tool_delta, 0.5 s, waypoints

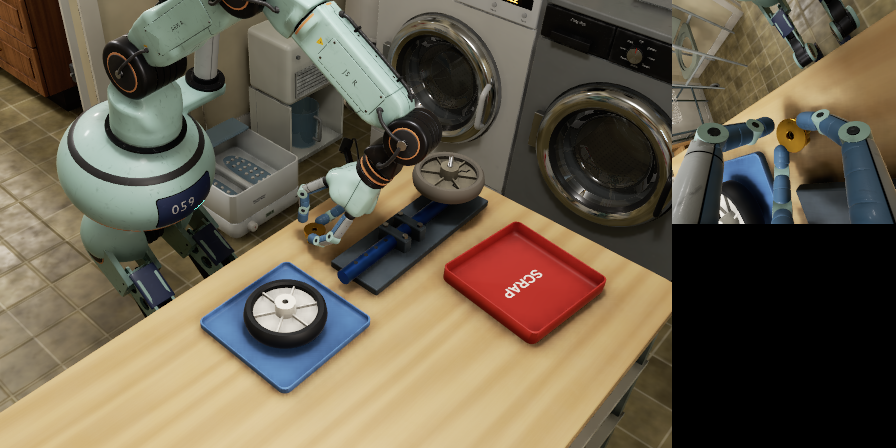R -18 824 968, -60 80 10, 77 60 -22, 31, tips 0 -20 144, 23 10 146, -24 10 145. Camera 861, 2 65 76, 100 -3 0

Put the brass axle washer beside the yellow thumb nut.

R500502502500500500485t500499500i492498497m509498497
